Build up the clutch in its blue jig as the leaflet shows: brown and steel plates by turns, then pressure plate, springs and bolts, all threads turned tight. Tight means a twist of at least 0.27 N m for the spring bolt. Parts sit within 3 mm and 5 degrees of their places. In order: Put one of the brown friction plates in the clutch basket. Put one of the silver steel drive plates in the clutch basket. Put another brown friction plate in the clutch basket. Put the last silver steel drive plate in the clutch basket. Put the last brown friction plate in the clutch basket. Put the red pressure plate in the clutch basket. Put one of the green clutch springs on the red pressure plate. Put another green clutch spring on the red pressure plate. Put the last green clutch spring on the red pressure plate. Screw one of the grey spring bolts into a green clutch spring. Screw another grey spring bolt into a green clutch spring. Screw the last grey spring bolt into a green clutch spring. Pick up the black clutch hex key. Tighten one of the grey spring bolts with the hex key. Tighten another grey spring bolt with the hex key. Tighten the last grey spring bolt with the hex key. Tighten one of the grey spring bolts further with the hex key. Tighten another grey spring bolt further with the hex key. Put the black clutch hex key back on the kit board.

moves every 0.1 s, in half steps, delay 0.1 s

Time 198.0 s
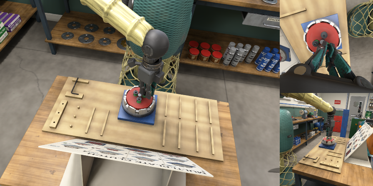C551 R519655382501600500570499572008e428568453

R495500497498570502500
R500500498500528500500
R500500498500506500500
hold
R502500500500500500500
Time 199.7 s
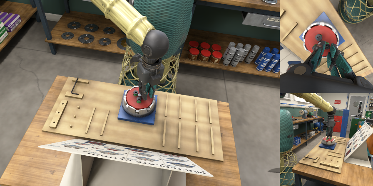C551 R519655382500600500587500550017e431564455

R507500507500394500500
R505500507502394500500e469550478
R503500508502396500500e471550480
R501500508502396498500e471548482
R499500508500394498500e473544484
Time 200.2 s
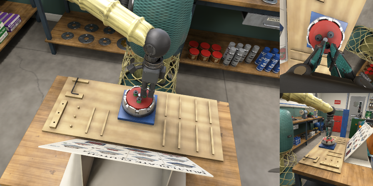C551 R520655383500600500507500600017e423577449

R497500508500394500500e476544485
R497502507500396500500e478546485
R497502507502396500500
R495500505502394500500e482540488
R494500503500394500500e480544489
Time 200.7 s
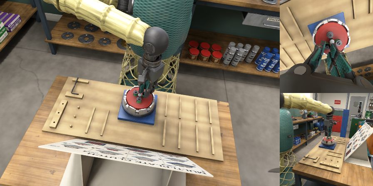C551 R519655385500600500421500561017e416589446

R492502501500396500500
R492502501500396500500e484540488
R496500501502422500500e488534490
R498500500502464500500
R500500500500492500500
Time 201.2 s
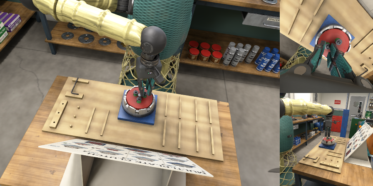C551 R517655386500600500403500475017e412599443

hold
R500500500500502500483
hold
R502500500500500500500
R502500500
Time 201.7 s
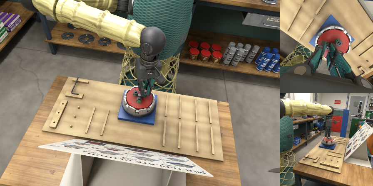C551 R517655385500600500404500472008e412599443

hold
R504500499500528500500
R508498501500570500500e511474506
R510498499498596502500e513466508
R510498499498604502500e518460510
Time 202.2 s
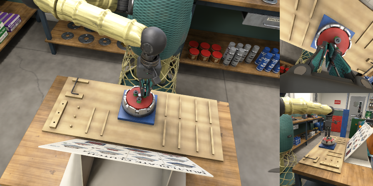C551 R518655386500600500400500505008e413597443

R510498497498606500500e518458512
R507498495498606500500e518458514
R507498493498604500500e520456513
R505500493498604500500e522456513
R505500491498606500500
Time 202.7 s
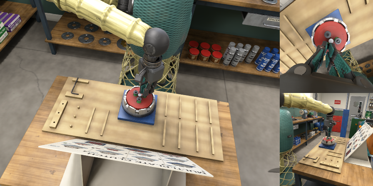C551 R519655384500600501448500586008e418586446

R503500492498606502500e525454517
R501500492498604502500e525458517
R499500492498604502500e527456518
R497500492498606500500e529454520
R495500493498606500500e530452522
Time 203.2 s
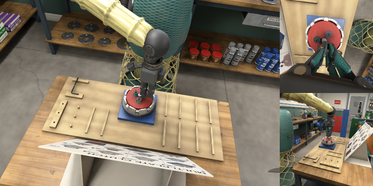C551 R520656382500600500543500590008e424574450

R495500495498604502500e534450523
R493500495498604502500
R493500497500578502500
R498500498500536502500
Re502498500
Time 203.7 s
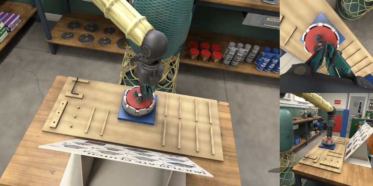C551 R518656381500600500596500529008e433562456

hold
R500498500500500500510
hold
R500500500
hold
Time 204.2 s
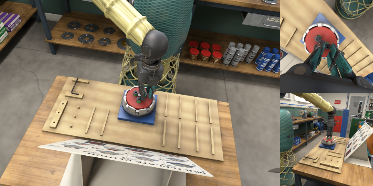C551 R518655381500600500596500528018e433562456

hold
R500498500
R500492500
R496482503500490498500
R489470506497474494500
R465464511497452490500e431526522
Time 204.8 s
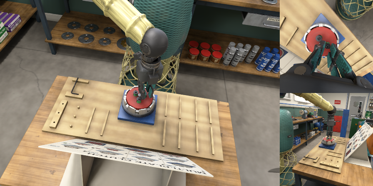C551 R518653381501600500594499533018e432561457

R438468519496426486500e393550530
R413480525492412485500e369570542
R395490530489412483500e361580555
R388498535488412486500e364588564
R386500535484412486500e373590573
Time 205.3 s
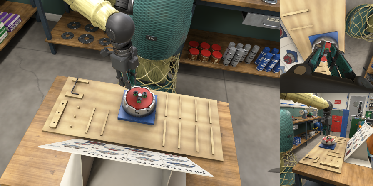C551 R497647387515599497550495587018e404575467

R388504535482414486500e386592577
R392508534480416487500e400592579
R397518531478418487500e414592577
R403530530476420489500e426590575
R407542530474422490500e436590574
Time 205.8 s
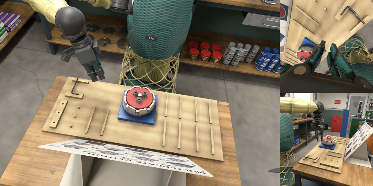C551 R467650396530595495474513596018e374600488

R411550527472424490500
R413556527470424488500
R419556526466426489500
R429550523464426491500
R440542519467434493500
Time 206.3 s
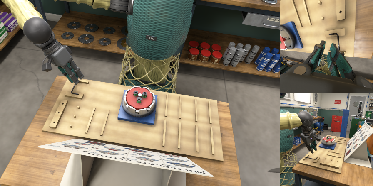C551 R443664404543590493423541549018e360622509

R460532514473448494500
R477522509481466495500
R490510503
R498502500498496500500
hold
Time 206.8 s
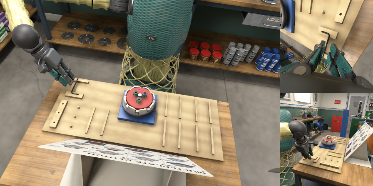C551 R435670406550586493415550513018e356631519

hold
hold
hold
R502498500
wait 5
R502498500
hold
hold
R502500500
hold
R504504499500500500495e499510496
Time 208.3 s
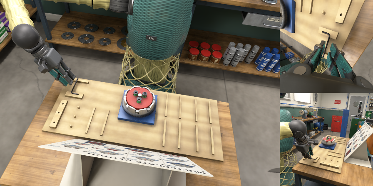C551 R435670406549587493414550513018e356631518

R510512499
R514522498
R520528497
R520530499
R514524500
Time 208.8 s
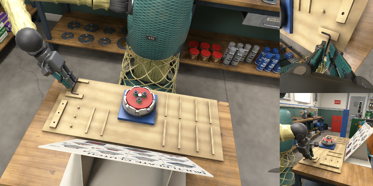C551 R438674405550587493414550513013e356633517

R508512499
R504504499
hold
hold
R500498500500500500487
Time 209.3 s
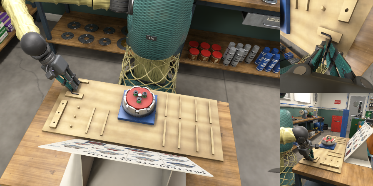C551 R440677405550587493414550513013e356633516

hold
hold
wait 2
R502496500
R502490500
R510480499499498506500
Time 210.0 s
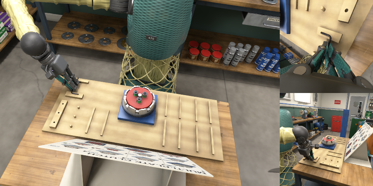C551 R440677405550587493414550513004e356633516

R519470495498496514500
R541464488496490527500
R562462483494486539500
R580462478491484550500e544428399
R588462477488482556500
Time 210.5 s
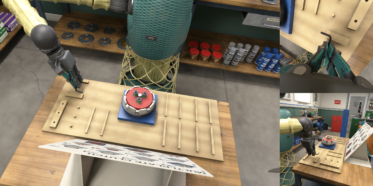C551 R448670403534594493406534506004e360624505

R592464476489482560500
R591462475491482560500e589412374
R590464477490482558500e601420378
R586466477490482554500e613416390
R584464478490482554500e625412401
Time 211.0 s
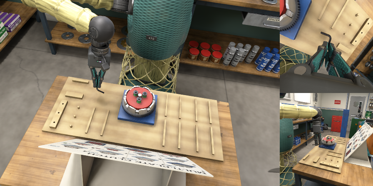C551 R471660397483597485402481489004e382601473

R586462477490482554500e636414409
R585464475490482556500e646420418
R586466477490484556500e649426430
R584468478490484554500e658428445
R580474480491484550500e663416470
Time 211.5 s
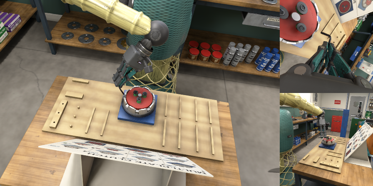C551 R493651391442576471427435479004e419579450

R568482484492486544500e661412493
R549490489494490529500e624432504
R527500492496492517500e576462507
R508502497499496506500
hold
